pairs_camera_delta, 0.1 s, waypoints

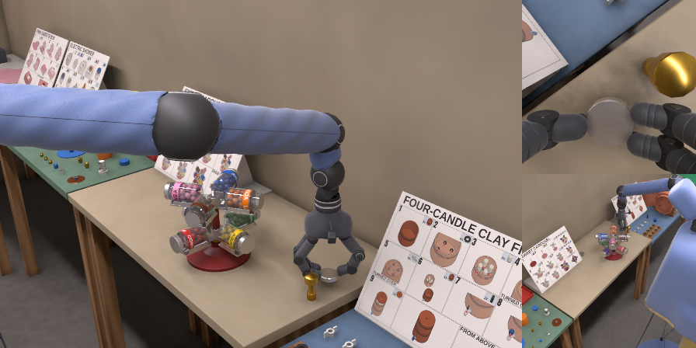R 162 239 1562, 5 91 40, -100 3 6, 36, tips 0 -30 158, 15 28 160, -15 28 160. Base. Camera 899, -5 -91 -41

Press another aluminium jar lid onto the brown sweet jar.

position x=-8 y=-23 z=-11 rotation rx=+0.0 ry=-0.1 rz=+0.1 grip=-15 thumb thumb_x=+0 thumb_y=+3 thumb_z=-1 index index_x=+0 index_y=-3 index_z=-1 middle middle_x=+0 middle_y=-3 middle_z=-1 | base forward=+0 left=+0 turn_left=+0.0
